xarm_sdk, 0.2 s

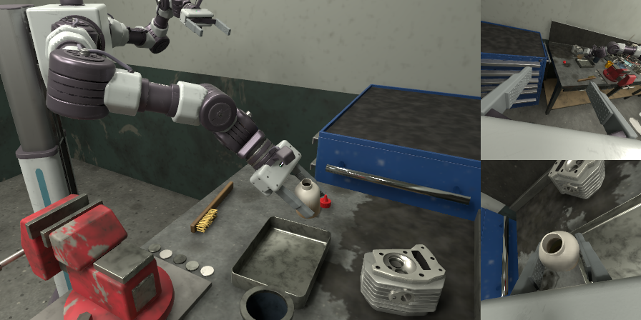R 545 -619 954, 65 -40 -64, -71 -62 -34, 50. L 473 85 1225, 37 -86 -33, -91 -41 4, 104. Camera 240 -1188 1358, 22 87 -43, 97 -25 0
right.set_servo_cartesian([545.3, -619.2, 954.2, -152.0, -43.6, -69.2])
right.set_gripper_position(405)
left.set_servo_cartesian([473.3, 85.1, 1225.1, 173.1, -70.3, -59.2])
left.set_gripper_position(850)

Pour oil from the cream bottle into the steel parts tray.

right.set_servo_cartesian([522.6, -643.4, 953.6, -140.1, -35.3, -85.4])
right.set_gripper_position(330)
left.set_servo_cartesian([473.4, 85.3, 1225.0, 173.1, -70.4, -59.3])
